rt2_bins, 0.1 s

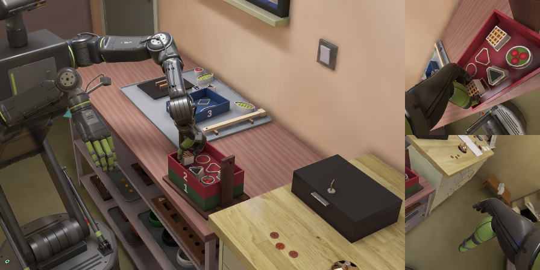R 560 -29 274, 0 0 -100, 100 0 0, 96, tips 15 -12 123, 21 106 124, 4 106 125, -13 107 122, -28 104 102. L 535 294 114, -30 -25 -92, -9 -96 28, 21, tips 14 -22 124, 14 -70 125, 6 -45 63, -10 -43 56, -22 -41 51. Base. Camera 1657 -608 1108, -64 55 -54, 65 76 0

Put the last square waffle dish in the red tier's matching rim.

0 128 128 128 128 128 128 0 128 128 128 128 128 128 128 128 128 128 128 128 128 128 128 128 128 128 128 128 128 241 128 128 128 128 128 128 128 128 128 128 128 128 128 128 128 128 128 128
